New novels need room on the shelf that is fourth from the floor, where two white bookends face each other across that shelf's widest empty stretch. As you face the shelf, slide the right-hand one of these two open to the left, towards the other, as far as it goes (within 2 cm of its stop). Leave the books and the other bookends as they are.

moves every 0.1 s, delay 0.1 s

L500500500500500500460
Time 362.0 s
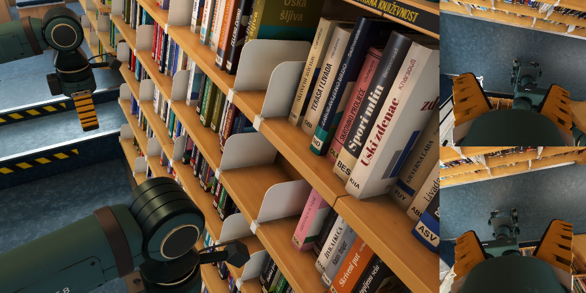C538 R484622315500600500541500409087e412580271 L425610424500600500541500409087e349579391

L506503497501500498460
L516507493502500496460
L528513487503500494500
L539518482504500491463
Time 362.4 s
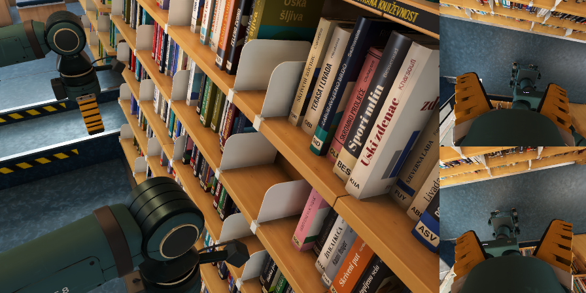C538 R484622315500600500541500409087e412580271 L429612422504600502541500409076e350579391

L543519481505500490500
L543520481505500489500
L544520480505500489500
L544521480504500489500
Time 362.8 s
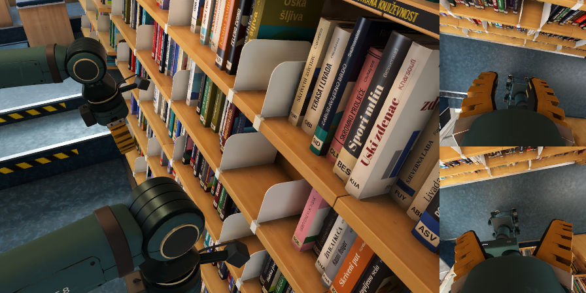C538 R484622315500600500541500409087e412580271 L448621414519598509541500409048e356580389

L545521481504500488500
L544520482505500488500
L544520482505500489500
L544521481505500489500
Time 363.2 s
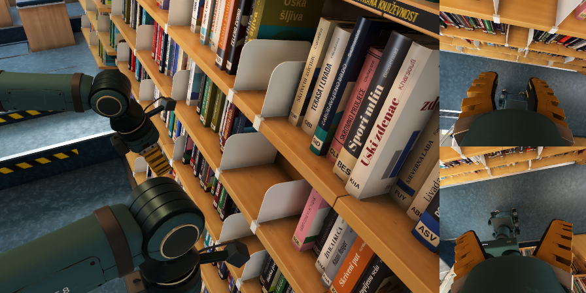C538 R484622315500600500541500409087e412580271 L467630406534593515541500409048e366583387

L545522482505500489500
L545522483505500489500
L544521484505500488500
L544522485505500488500
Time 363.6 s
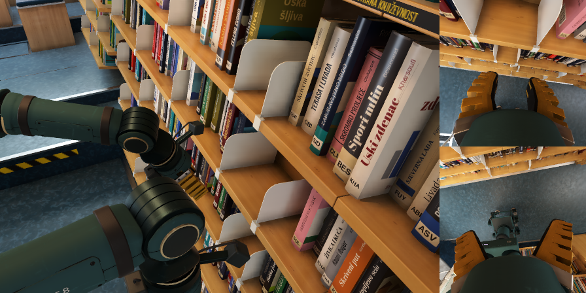C538 R484622315500600500541500409087e412580271 L486640398547585522541500409048e378588383

L545523485505500488500
L544522487505500489500
L539520489505500490500
L528515492504500493500
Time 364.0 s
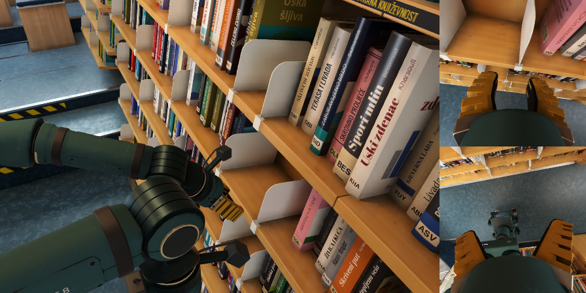C538 R484622315500600500541500409087e412580271 L505649392560575527541500409048e391596376

L517509496502500495500
hold
hold
hold
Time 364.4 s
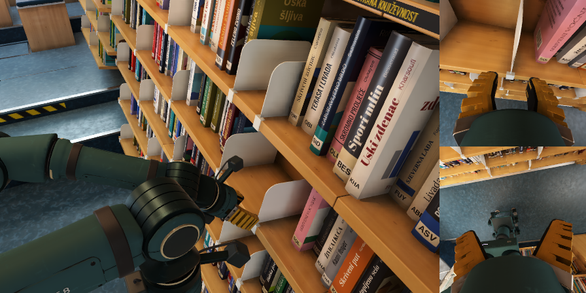C538 R484622315500600500541500409087e412580271 L512652390564571529541500409048e397601373

L502500501501500499500
L514502507502500496500
L527504514504500492500
L533505517505500490500
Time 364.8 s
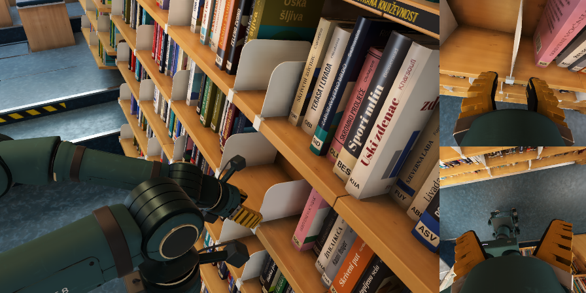C538 R484622315500600500541500409087e412580271 L515653392567567531541500409048e399603372

L532504515505501489500
L525503511503500491500
L516502507502500494500
L508500504
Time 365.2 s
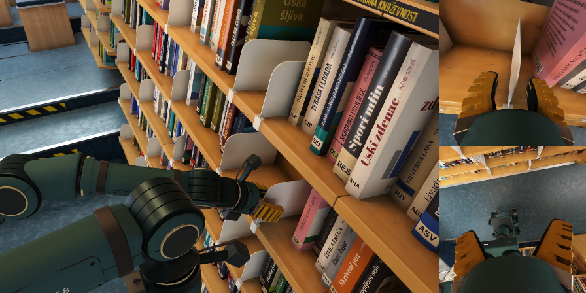C538 R484622315500600500541500409087e412580271 L527655398575556534541500409048e407615372

hold
hold
L500500500500500499460
L501500500500500499460
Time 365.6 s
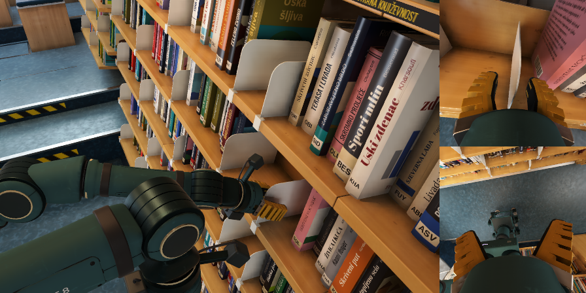C538 R484622315500600500541500409087e412580271 L529655399576555534541500409048e408617372

L500500500501500500460
L500500500
hold
L500500500499500500468
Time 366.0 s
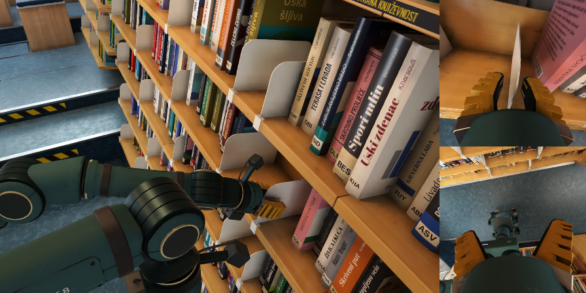C538 R484622315500600500541500409087e412580271 L529655399577554535541500409020e408617371

hold
L500500500500500500500
hold
hold
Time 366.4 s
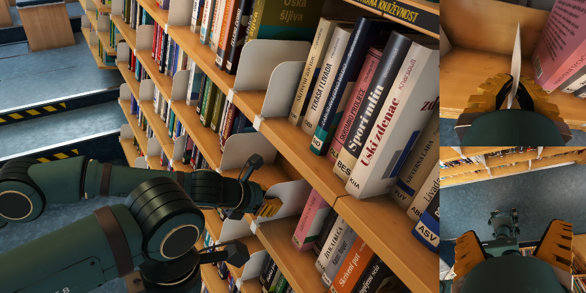C538 R484622315500600500541500409087e412580271 L529655399577554534541500409002e408617372

hold
hold
L498501508
L494501517
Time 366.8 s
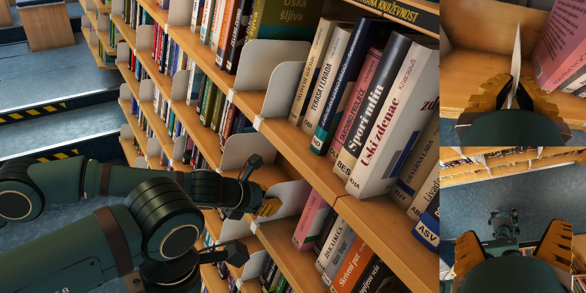C538 R484622315500600500541500409087e412580271 L529654399577554534541500409001e408616371

L489501529
L486501535
L484501538
L485501537
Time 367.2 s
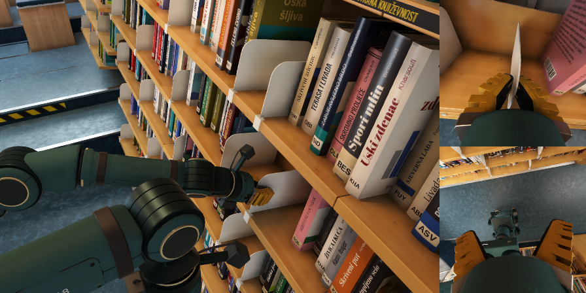C538 R484622315500600500541500409087e412580271 L524654408577554534540500408001e405614376

L485501537
L485501538
L486501535
L487501532
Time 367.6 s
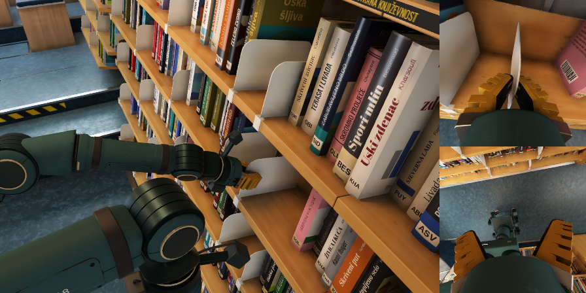C538 R484622315500600500541500409087e412580271 L518654421577554534540500409001e401611384

L489501527
L491501523
L494501516
hold
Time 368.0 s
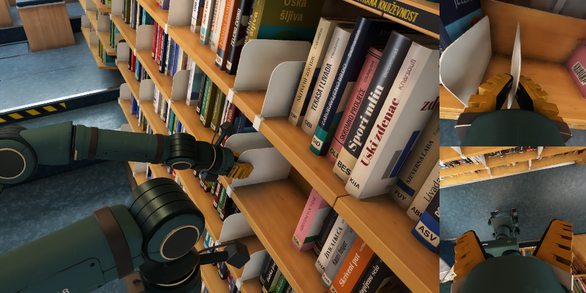C538 R484622315500600500541500409087e412580271 L515654429577554533540499408001e397611391

hold
hold
L499501506
L500501503500499501540
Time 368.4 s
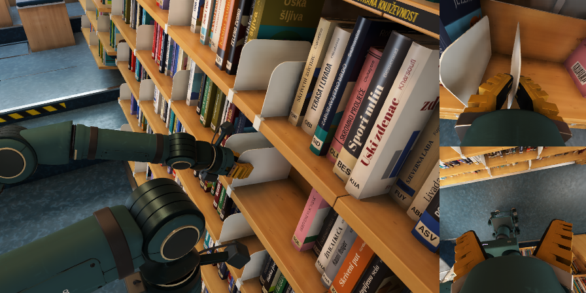C538 R484622315500600500541500409087e412580271 L515654429577554533540499408001e397611391

L500501502
hold
hold
hold
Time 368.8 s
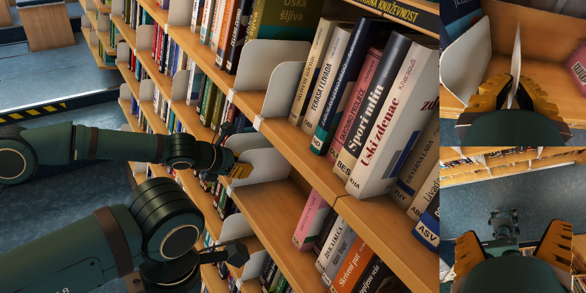C538 R484622315500600500541500409087e412580271 L515654429577554534541500409009e398611391

hold
hold
hold
L499499499
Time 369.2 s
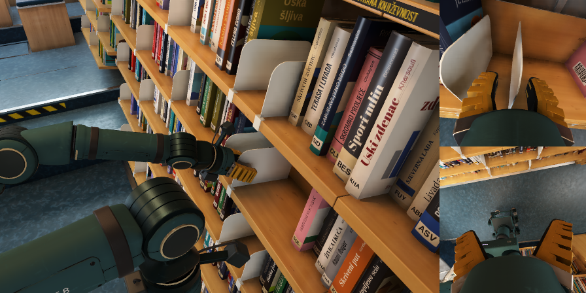C538 R484622315500600500541500409087e412580271 L515655430576555534541500409047e398611391

L492497496
L482494491501500500540
L470491486
L463489483
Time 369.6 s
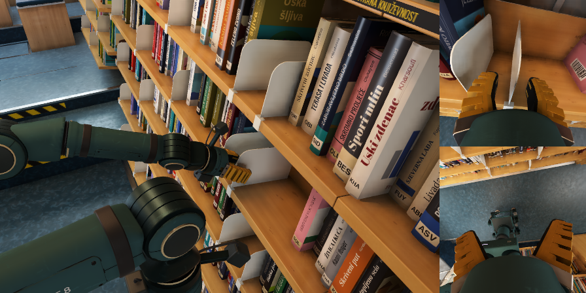C538 R484622315500600500541500409087e412581271 L509653427577554534541500409047e395606389

L460489483
L460489483
L468491486
L479494490
